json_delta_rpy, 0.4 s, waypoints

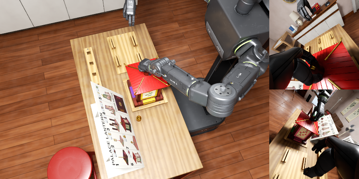R 464 -279 281, -1 0 -100, 36 93 0, 51, tips 13 8 105, 20 71 106, 5 71 105, -8 34 56, -18 33 50. L 474 25 239, 1 0 -100, -39 92 0, 28, tips 13 -18 104, 20 -59 106, 5 -59 105, -9 -35 47, -18 -35 43. Base. Camera 718 598 1296, -13 -42 -90, -96 28 1

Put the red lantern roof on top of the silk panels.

{"right": {"position": {"x": -0.2, "y": 0.1, "z": 0.1}, "rotation": {"roll": 0.0, "pitch": -0.3, "yaw": -0.4}, "thumb": {"thumb_x": -0.1, "thumb_y": -0.2, "thumb_z": 0.0}, "index": {"index_x": 0.0, "index_y": 0.1, "index_z": 0.0}, "ring": {"ring_x": 0.0, "ring_y": 0.1, "ring_z": -0.1}, "little": {"little_x": -0.7, "little_y": 0.0, "little_z": -0.7}}, "left": {"position": {"x": -0.5, "y": -0.1, "z": 0.2}, "rotation": {"roll": -0.1, "pitch": 0.4, "yaw": 0.7}, "grip": 0.20, "thumb": {"thumb_x": -0.1, "thumb_y": 0.3, "thumb_z": 0.1}, "index": {"index_x": -0.4, "index_y": -0.4, "index_z": 0.0}, "middle": {"middle_x": -0.1, "middle_y": -0.5, "middle_z": 0.3}, "ring": {"ring_x": -0.2, "ring_y": -0.1, "ring_z": -0.2}, "little": {"little_x": 0.3, "little_y": 0.0, "little_z": 0.1}}, "base": {"forward": -0.1, "left": -0.1, "turn_left": 0.0}}
